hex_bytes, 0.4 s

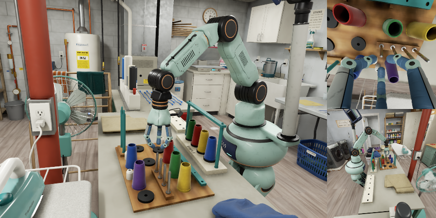R -1 378 765, 0 100 0, -6 0 -100, 25, tips 0 -20 146, 18 11 147, -18 10 147. Base. Camera 525, 2 29 96, 100 -5 0

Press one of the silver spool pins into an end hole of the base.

7FF8008C2800800800D18800800800800800800800800800800800800
